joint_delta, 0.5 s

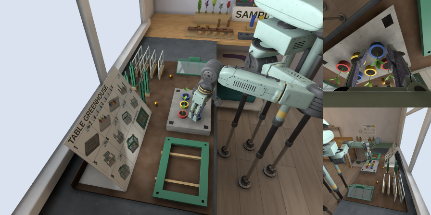R joints -84 101 77 131 -108 -84 12, 582 71 77, 8 -12 -99, 87 50 1, 51. Torso joints 618. Base. Camera 939 649 750, -22 -69 -69, -94 33 -2

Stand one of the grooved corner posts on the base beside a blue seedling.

R533565405426400446481500
